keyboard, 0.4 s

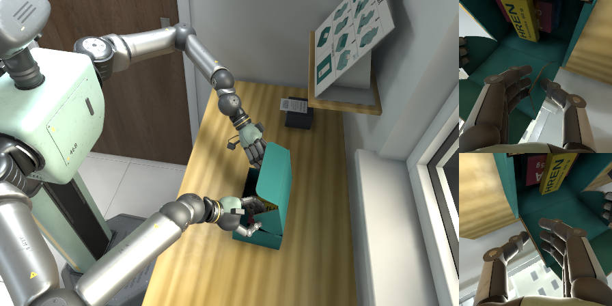R 91 843 480, 77 59 24, 1 -39 92, 17, tips 0 -20 145, 23 15 146, 0 15 147, -23 15 146. L 143 842 680, 57 57 -59, 44 39 81, 15, tips 0 18 145, 23 -14 146, 0 -15 147, -23 -15 146. Base. Camera 1810, 1 76 65, 100 -1 0

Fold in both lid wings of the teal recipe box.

R> d4 f1 w10 e1 l1 x6 thumb 0 -2 1 index 0 -6 0 middle 0 -6 0 ring 0 -6 0 L> w2 k2 q2 x9 thumb 0 2 1 index 0 7 0 middle 0 9 0 ring 0 8 0
